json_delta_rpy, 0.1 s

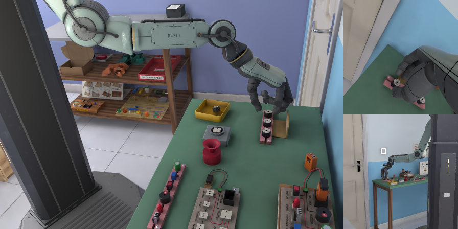R 552 428 43, 4 2 -100, 90 42 5, 31, tips 20 31 148, 31 81 150, 8 81 149, -14 49 80. Base. Camera 897 -296 529, -61 58 -53, 73 67 -10

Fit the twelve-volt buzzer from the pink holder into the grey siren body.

{"arm": {"position": {"x": 0.4, "y": -0.4, "z": -3.7}}}
